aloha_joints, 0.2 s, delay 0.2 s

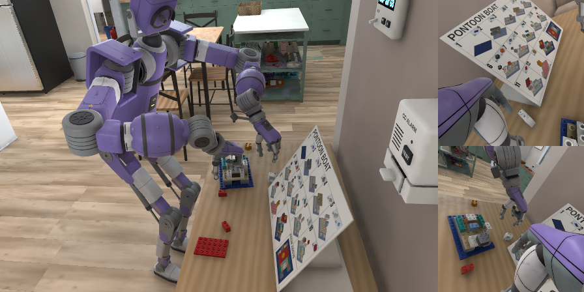R joints 95 72 -78 109 103 -52 -32, 456 -231 166, -7 4 -100, 50 87 0, 51, tips 15 2 124, 15 91 125, 6 44 74, -10 40 66. L joints 99 27 -95 101 38 -60 66, 528 -19 96, 0 -2 -100, -92 39 -1, 29, tips 15 -17 124, 15 -77 125, 6 -44 74, -10 -40 66. Torso joints 416. Base. Camera 789 -979 761, -37 77 -52, 92 39 -7
[1.735, 0.471, -1.656, 1.766, 0.661, -1.049, 1.150, 0.30, 0.015, -0.017, 0.124, 0.015, -0.077, 0.125, 0.006, -0.044, 0.074, -0.010, -0.040, 0.066, 1.665, 1.264, -1.370, 1.896, 1.806, -0.909, -0.553, 0.53, 0.015, 0.002, 0.124, 0.015, 0.091, 0.125, 0.006, 0.044, 0.074, -0.010, 0.040, 0.066, 0.416, 0.000, 0.000, 0.000]

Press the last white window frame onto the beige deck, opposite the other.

[1.701, 0.304, -1.610, 1.605, 0.593, -1.253, 1.357, 0.30, 0.015, -0.016, 0.124, 0.015, -0.077, 0.125, 0.006, -0.044, 0.074, -0.010, -0.040, 0.066, 1.665, 1.265, -1.370, 1.896, 1.807, -0.908, -0.553, 0.53, 0.015, 0.002, 0.124, 0.015, 0.091, 0.125, 0.006, 0.044, 0.074, -0.010, 0.040, 0.066, 0.416, 0.000, 0.000, 0.000]
